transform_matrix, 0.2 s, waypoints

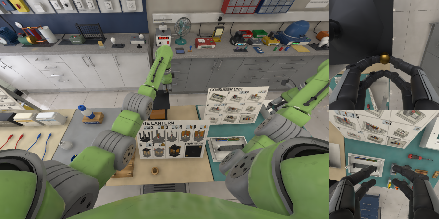R 403 -607 314, 0 1 -100, 19 -98 0, 39, tips 18 -27 147, 18 28 146, -18 28 146, -18 -28 146. L 643 -53 243, -1 -11 -99, 100 -6 0, 16, tips 18 16 146, 18 -16 146, -18 -5 143, -18 6 143. Base. Head -2 56. Camera 105 -7 801, 55 -2 -83, -4 -100 0
right matrix: 0.982 0.187 0.005 0.403 0.187 -0.982 0.005 -0.607 0.006 -0.004 -1.000 0.314; gripper: 0.039; thumb: 0.018 -0.027 0.147; index: 0.018 0.028 0.146; middle: -0.018 0.028 0.146; ring: -0.018 -0.028 0.146
left matrix: 0.064 0.998 -0.006 0.643 0.992 -0.065 -0.111 -0.053 -0.111 0.001 -0.994 0.243; gripper: 0.016; thumb: 0.018 0.016 0.146; index: 0.018 -0.016 0.146; middle: -0.018 -0.005 0.143; ring: -0.018 0.006 0.143
base: 0.000 0.000 0.000
head: -0.042 0.980

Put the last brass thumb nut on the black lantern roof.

right matrix: 0.982 0.187 0.005 0.403 0.187 -0.982 0.001 -0.607 0.005 0.000 -1.000 0.314; middle: -0.018 0.027 0.146; ring: -0.018 -0.027 0.146
left matrix: 0.751 0.655 -0.085 0.631 0.651 -0.756 -0.070 -0.047 -0.110 -0.003 -0.994 0.243; gripper: 0.001; thumb: 0.018 -0.001 0.138; index: 0.018 0.009 0.134; middle: -0.018 0.009 0.135; ring: -0.018 -0.009 0.136
base: 0.001 0.000 0.000
